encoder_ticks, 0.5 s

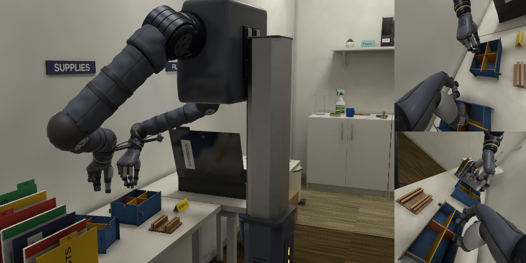R joints 41 26 -58 55 93 -69 -92, 504 -148 132, -5 4 -100, -19 98 5, 27, tips 15 26 124, 24 68 126, 6 68 125, -10 41 61, -22 40 55. L joints 34 38 -76 104 19 -48 40, 441 72 168, 0 0 -100, -81 59 0, 34, tips 17 -22 107, 20 -35 72, 4 -106 125, -8 -99 124, -21 -39 60. Torso joints 911. Base. Camera -498 1073 577, 49 -86 -15, -87 -50 -1
2511,2344,1390,2673,3111,1265,996,27,15,26,124,24,68,126,6,68,125,-10,41,61,-22,40,55,2434,2482,1183,3229,2270,1506,2505,34,17,-22,107,20,-35,72,4,-106,125,-8,-99,124,-21,-39,60,911,0,0,2048

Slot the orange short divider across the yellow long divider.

2504,2445,1408,2846,3119,1233,1089,28,15,25,124,24,69,126,6,68,125,-10,41,65,-21,39,59,2434,2481,1183,3228,2270,1506,2504,34,16,-22,106,20,-35,72,4,-107,125,-8,-100,123,-21,-39,60,911,0,0,2048
